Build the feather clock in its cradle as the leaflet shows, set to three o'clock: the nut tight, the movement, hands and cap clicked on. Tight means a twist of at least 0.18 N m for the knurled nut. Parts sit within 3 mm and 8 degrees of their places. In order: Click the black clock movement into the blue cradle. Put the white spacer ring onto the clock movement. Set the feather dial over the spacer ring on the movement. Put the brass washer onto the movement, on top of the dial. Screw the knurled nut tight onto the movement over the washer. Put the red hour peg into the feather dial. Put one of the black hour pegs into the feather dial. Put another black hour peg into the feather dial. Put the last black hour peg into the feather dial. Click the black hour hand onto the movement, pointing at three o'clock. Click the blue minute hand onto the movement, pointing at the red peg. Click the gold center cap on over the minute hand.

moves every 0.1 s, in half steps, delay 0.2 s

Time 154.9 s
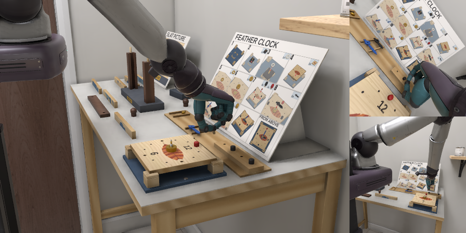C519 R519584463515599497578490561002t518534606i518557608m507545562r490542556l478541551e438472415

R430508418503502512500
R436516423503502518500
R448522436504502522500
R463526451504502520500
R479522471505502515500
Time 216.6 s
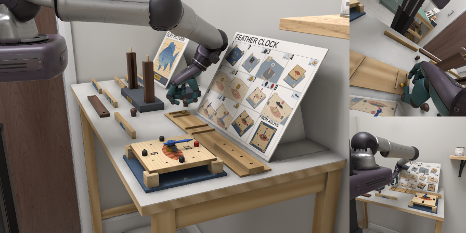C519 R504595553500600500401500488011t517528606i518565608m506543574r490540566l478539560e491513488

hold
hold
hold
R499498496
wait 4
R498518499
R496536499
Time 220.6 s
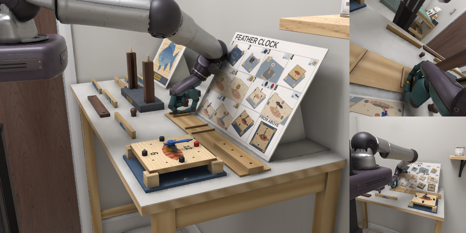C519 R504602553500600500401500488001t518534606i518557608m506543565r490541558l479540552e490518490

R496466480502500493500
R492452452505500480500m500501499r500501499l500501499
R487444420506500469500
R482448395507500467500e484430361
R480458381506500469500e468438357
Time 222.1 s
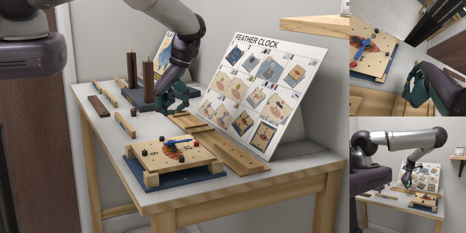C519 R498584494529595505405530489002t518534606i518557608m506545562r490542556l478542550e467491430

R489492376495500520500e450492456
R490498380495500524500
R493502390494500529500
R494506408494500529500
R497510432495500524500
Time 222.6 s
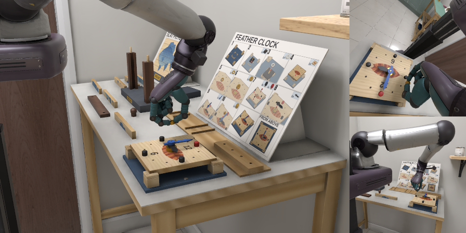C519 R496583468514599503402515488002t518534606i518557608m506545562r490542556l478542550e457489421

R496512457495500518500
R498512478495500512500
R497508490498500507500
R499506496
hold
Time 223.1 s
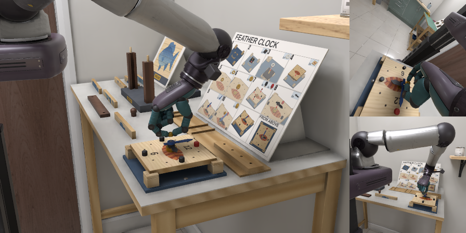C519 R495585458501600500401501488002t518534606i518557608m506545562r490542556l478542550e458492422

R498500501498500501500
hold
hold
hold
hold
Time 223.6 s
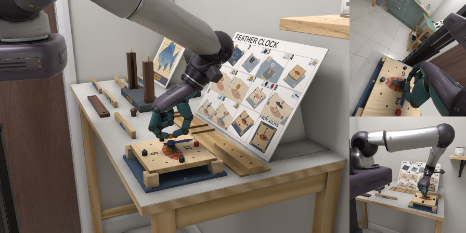C519 R495586458500600499401500488002t518534606i518557608m506545562r490542556l478542550e459492422

hold
R497500503
hold
hold
hold
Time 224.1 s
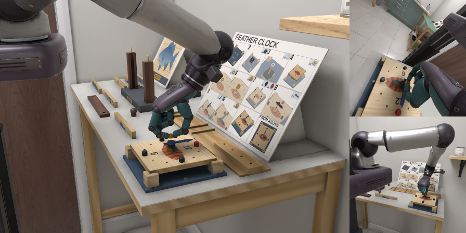C519 R495586458500600499401500488002t518534606i518557608m506545562r490542556l478542550e459492422

R498502501501500498500
R498504499t499505498r500501500
R498504499
R498504499
hold
R496502501
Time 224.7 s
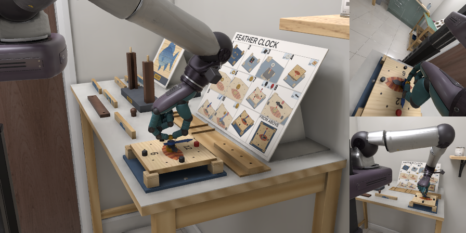C519 R495587458501600500401501488002t517534606i518557608m506545562r490543556l478542550e458492422

R498500501
hold
R500500500
R501500502
R499500502
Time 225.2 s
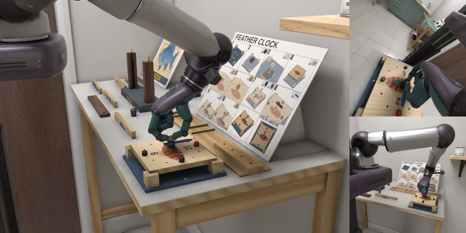C519 R495587458501600500401501488002t517534606i518557608m506545562r490543556l478542550e458492422

R497500503
R496502501
R496504501
hold
hold
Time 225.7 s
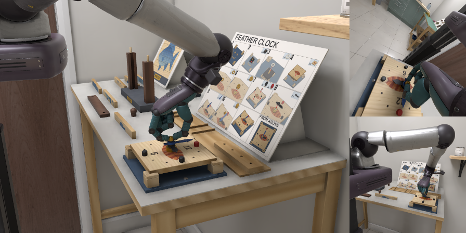C519 R495587458501600500401501488002t517534606i518557608m506545562r490543556l478542550e459493422

hold
Rt502508496i502492495
R498500501i502491495
R498502501t501509496
R498506501
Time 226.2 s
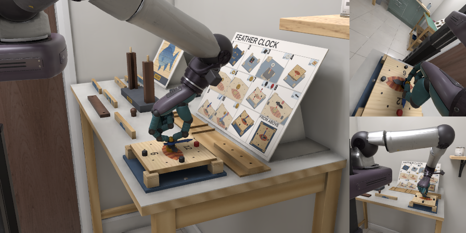C519 R495588458501600500401501488002t518534606i519557607m506545562r490543556l478542550e459493422

R498510501
R498512501
hold
R498510501
hold
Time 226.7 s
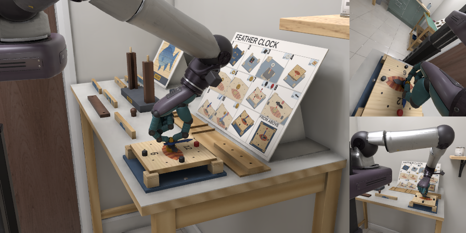C519 R495588458501600500401501488002t517534606i519557607m506545562r490543556l478542550e459493422

hold
R498506501
R498500501
R498496499
R498494501
R498494501
R496494501
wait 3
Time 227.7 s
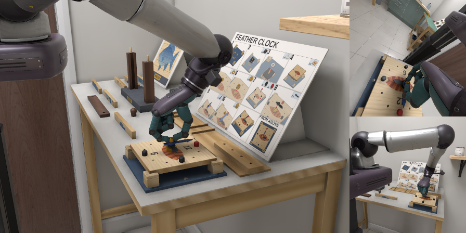C519 R495588458501600500401501488002t517534606i519557608m506545562r490543556l478542550e459493422

R498498501
Rt501507496i501494496
Rt500502499i500498499
Rt500499500i500501500
Rt500496501i500503500
R496500501t500494501i500505500
Rt500493500i499509500m500499505r500498503l500498504
Rt500497499i499506500m500498507r500497504l500499503
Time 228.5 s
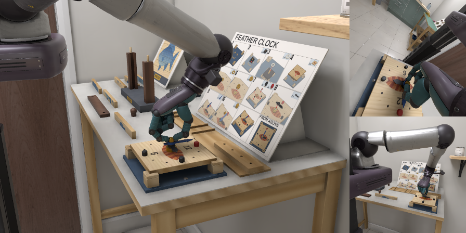C519 R495587458501600500401501488006t517531607i519559608m506545562r490543556l478542550e459493422

Rt500500499i499503500m500499508r500499505l501498506
Rm500500506r500499503l501499503
Rm500500505l500500502
Rr500500502l500500502
Rr500500502
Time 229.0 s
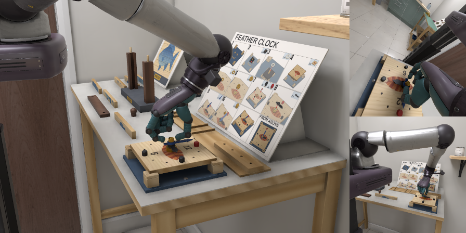C519 R495588458501600500401501488012t517528606i518566608m506544572r490541562l479539556e459493422

Rr500500502
Rr500500502l500500502
Rr500500502
R498492501r500500502e497504497
R498482501l501500501
R498468501
R498460501
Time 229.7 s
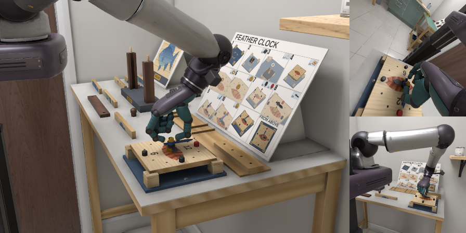C519 R495587458501600500401501488012t517528606i518566608m506543574r490540566l478540559e458493421

R495446504499500496500t499490501i498512500
R487432506498500492500t498490500
R473420508496500487500t498491500
R460418512495500485500t499496500
R445422518492502481500t500498500e439432483
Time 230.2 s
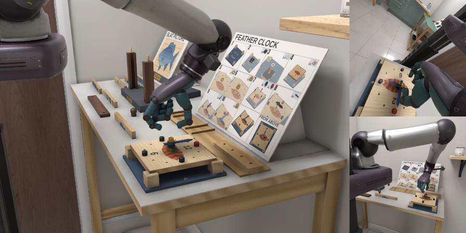C519 R494577458504600499401504488026t516519607i516576608m506543574r490540566l479539560e454484420

R432430524492500479500
R430440525491500478500
R435452521492500479500
R453466516495500483500
R472476510497500488500
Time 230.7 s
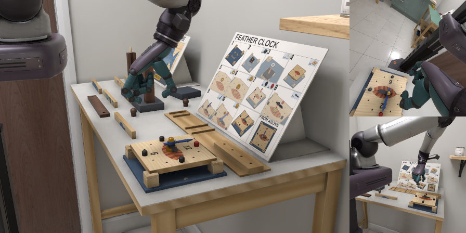C519 R481560463521598493403520487029t516516607i516577608m506543574r490540566l479539560e441469418

R487486506
R494492502
R498496501499500498500
hold
hold
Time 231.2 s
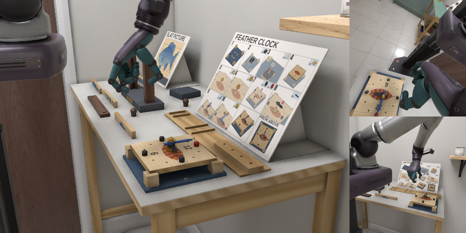C519 R478557464526596491404524487029t516516607i516577608m506543574r490540566l479539560e436465418

hold
hold
hold
hold
hold
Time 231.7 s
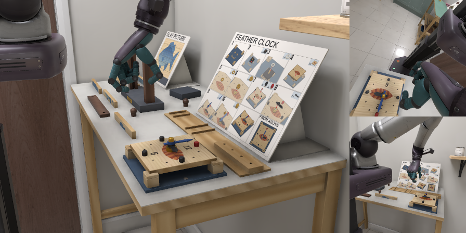C519 R478557464526596491404525487029t516516607i516577608m506543574r490540566l479539560e436465418

hold
hold
hold
hold
hold
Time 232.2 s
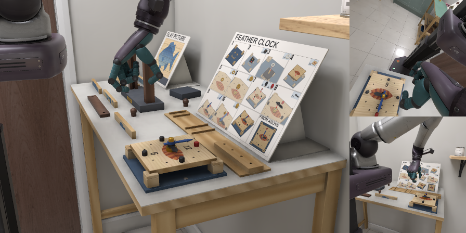C519 R478557464526596491404525487029t516516607i516577608m506543574r490540566l479539560e436465418

done
